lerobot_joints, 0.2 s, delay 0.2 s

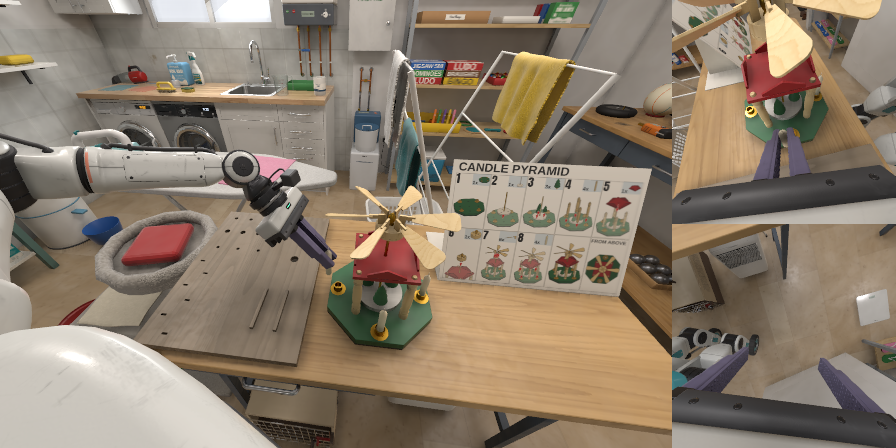R joints 50 124 -57 133 -75 75 -167, 222 -458 133, 0 0 -100, 1 -100 0, 128. L joints 108 76 -120 107 124 -50 -58, 456 255 106, 20 -60 -77, -95 -31 0, 12. Torso joints 391. Base. Head 31 39. Camera 143 45 511, 66 40 -63, 52 -85 0
{"right_j1.pos": 50.3, "right_j2.pos": 123.9, "right_j3.pos": -57.1, "right_j4.pos": 133.1, "right_j5.pos": -75.3, "right_j6.pos": 74.7, "right_j7.pos": -167.1, "right_grip.pos": 100, "left_j1.pos": 107.6, "left_j2.pos": 76.1, "left_j3.pos": -119.6, "left_j4.pos": 106.9, "left_j5.pos": 123.8, "left_j6.pos": -50.4, "left_j7.pos": -57.6, "left_grip.pos": 10, "t1.pos": 390.9, "forward.pos": 0.0, "left.pos": 0.0, "turn_left.pos": 0.0, "pan.pos": 31.4, "tilt.pos": 39.0}

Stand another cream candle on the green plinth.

{"right_j1.pos": 50.3, "right_j2.pos": 124.0, "right_j3.pos": -57.1, "right_j4.pos": 133.1, "right_j5.pos": -75.3, "right_j6.pos": 74.6, "right_j7.pos": -167.2, "right_grip.pos": 100, "left_j1.pos": 106.1, "left_j2.pos": 73.8, "left_j3.pos": -119.3, "left_j4.pos": 110.0, "left_j5.pos": 121.6, "left_j6.pos": -47.0, "left_j7.pos": -54.2, "left_grip.pos": 0, "t1.pos": 390.9, "forward.pos": 0.0, "left.pos": 0.0, "turn_left.pos": 0.0, "pan.pos": 31.2, "tilt.pos": 38.9}
